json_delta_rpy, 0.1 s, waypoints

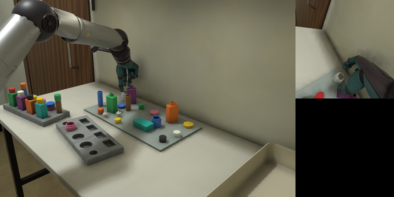R 762 197 69, -1 0 -100, 89 46 -1, 49, tips 15 15 125, 24 78 125, 6 79 125, -10 40 66, -21 39 60. Base. Camera 32 -572 430, 70 61 -37, 66 -75 1

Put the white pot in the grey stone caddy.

{"arm": {"position": {"x": 2.2, "y": -0.7, "z": -10.9}, "rotation": {"roll": 0.0, "pitch": -0.4, "yaw": -0.5}, "thumb": {"thumb_x": 0.0, "thumb_y": 0.1, "thumb_z": 0.0}, "middle": {"middle_x": -0.1, "middle_y": 0.5, "middle_z": -0.1}, "ring": {"ring_x": 0.0, "ring_y": 0.0, "ring_z": 0.2}, "little": {"little_x": 0.2, "little_y": 0.0, "little_z": 0.0}}, "base": {"forward": -0.3, "left": 0.2, "turn_left": 0.0}}
